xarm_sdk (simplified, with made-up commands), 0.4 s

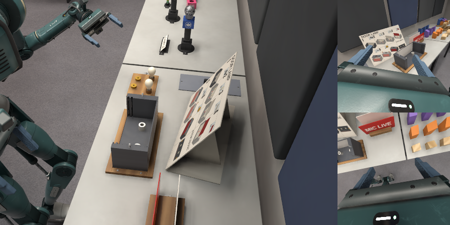R 270 -411 339, 43 -7 -90, -16 -99 0, 110. L 407 272 277, 65 -76 -7, -72 -58 -39, 110. Base. Camera 529 -880 927, 8 73 -67, 100 -7 5
right.set_servo_cartesian([269.5, -410.6, 339.4, 179.9, -25.9, -9.2])
right.set_gripper_position(850)
left.set_servo_cartesian([407.3, 271.6, 277.4, -100.0, -66.6, -130.4])
left.set_gripper_position(850)
base.move(0.0, 0.0, 0.0)

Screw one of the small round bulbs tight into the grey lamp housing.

right.set_servo_cartesian([270.1, -411.2, 338.9, 179.9, -25.8, -9.2])
left.set_servo_cartesian([407.7, 271.1, 277.3, -100.1, -66.6, -130.3])
base.move(85.9, 30.3, -8.0)
